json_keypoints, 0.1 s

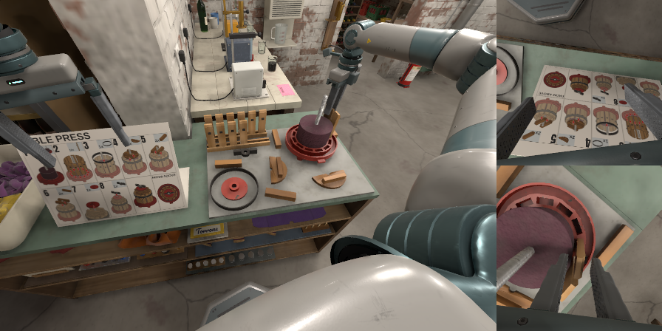R 579 -634 172, 0 0 -100, 24 -97 0, 33. L 520 143 334, 0 0 -100, 0 100 0, 128. Base. Camera 125 -36 609, 58 -28 -76, -44 -90 0
{"right": {"points": [578.7, -634.1, 292.4, 572.8, -608.4, 172.4, 585.3, -659.7, 172.4]}, "left": {"points": [520.0, 142.4, 454.4, 519.7, 216.6, 334.5, 519.8, 68.6, 334.2]}, "base": [0.0, 0.0, 0.000]}

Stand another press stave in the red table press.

{"right": {"points": [584.3, -624.2, 335.8, 580.0, -598.0, 215.8, 589.0, -650.0, 215.8]}, "left": {"points": [519.9, 142.6, 454.4, 519.6, 216.8, 334.5, 519.7, 68.8, 334.3]}, "base": [-0.1, -0.1, 0.000]}
